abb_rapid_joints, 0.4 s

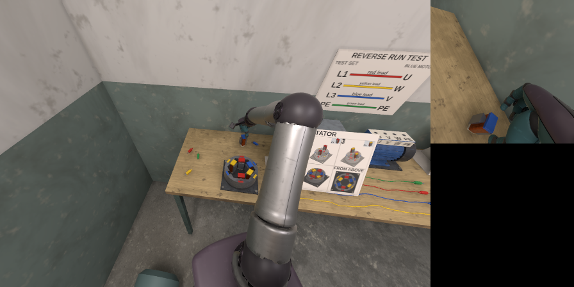R joints 32 44 16 84 -14 15 -18, 659 -214 99, 0 -20 -98, 100 3 0, 30, tips 15 16 124, 15 78 126, 7 44 74, -10 40 66, -21 39 60. Torso joints 648. Camera 21 132 735, 67 -18 -72, -26 -97 0
MoveAbsJ [32.1,44.4,15.7,83.6,-14.2,15.5,-17.7], vmax, fine, tool0;
g_MoveTo 30.2;
Set_thumb [15.2,15.6,124.1];
Set_index [14.9,77.7,125.6];
Set_middle [6.5,43.9,73.7];
Set_ring [-9.8,40.3,66.0];
Set_little [-20.9,38.7,59.8];
Set_torso [647.9];

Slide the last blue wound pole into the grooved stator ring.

MoveAbsJ [31.3,46.9,14.5,84.0,-14.6,12.4,-17.4], vmax, fine, tool0;
g_MoveTo 22.4;
Set_thumb [15.2,20.6,124.1];
Set_index [14.9,70.5,125.6];
Set_middle [6.6,43.5,73.4];
Set_ring [-9.8,40.6,65.8];
Set_little [-20.6,38.6,59.9];
